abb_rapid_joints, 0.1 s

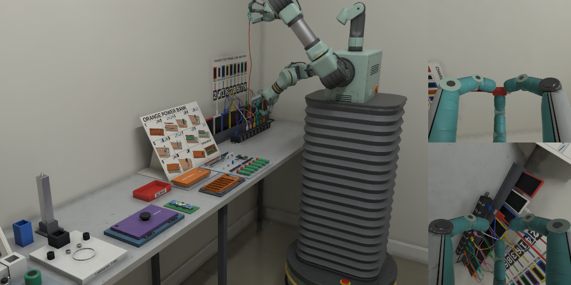R joints 80 8 -92 121 89 -138 158, 492 30 222, 71 0 -70, 70 -1 71, 36, tips 0 -26 133, 22 12 133, -22 13 133. L joints 145 18 -106 115 76 -101 -14, 545 32 705, 100 0 7, -6 50 86, 16, tips 0 16 132, 14 -7 132, -14 -8 131. Torso joints 385. Base. Camera -471 1924 679, 52 -80 -29, -84 -54 0
T_ROB_R: MoveAbsJ [79.8,8.0,-91.7,120.9,88.5,-137.9,157.6], vmax, fine, tool0;
T_ROB_R: g_MoveTo 35.8;
T_ROB_R: Set_thumb [0.0,-26.2,132.9];
T_ROB_R: Set_index [22.4,12.4,132.6];
T_ROB_R: Set_middle [-22.3,12.9,132.8];
T_ROB_L: MoveAbsJ [145.1,18.0,-105.6,115.2,75.6,-101.2,-13.7], vmax, fine, tool0;
T_ROB_L: g_MoveTo 15.5;
T_ROB_L: Set_thumb [0.0,16.0,131.7];
T_ROB_L: Set_index [13.9,-7.4,131.5];
T_ROB_L: Set_middle [-13.7,-7.6,131.4];
Set_torso [385.2];
Set_base [0.0,0.0,0.0];

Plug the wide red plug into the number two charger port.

T_ROB_R: MoveAbsJ [75.0,10.0,-88.4,115.6,80.9,-131.2,146.0], vmax, fine, tool0;
T_ROB_R: g_MoveTo 35.7;
T_ROB_R: Set_thumb [0.0,-26.3,132.9];
T_ROB_R: Set_index [22.5,12.6,132.5];
T_ROB_R: Set_middle [-22.0,12.8,132.7];
T_ROB_L: g_MoveTo 0.7;
T_ROB_L: Set_thumb [0.0,7.7,126.2];
T_ROB_L: Set_index [2.0,-0.8,123.0];
T_ROB_L: Set_middle [-2.7,-0.7,124.2];
Set_base [-0.1,0.2,0.0];
